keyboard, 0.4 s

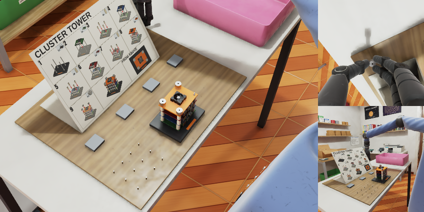R -74 1026 1231, -6 100 -7, 43 -4 -90, 7, tips 0 -15 177, 15 14 178, -15 15 179. Camera 1088, 0 78 62, 100 0 0

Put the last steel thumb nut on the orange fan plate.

> d65 r21 s52 q11 x7 index 0 -2 0 middle 0 -1 0
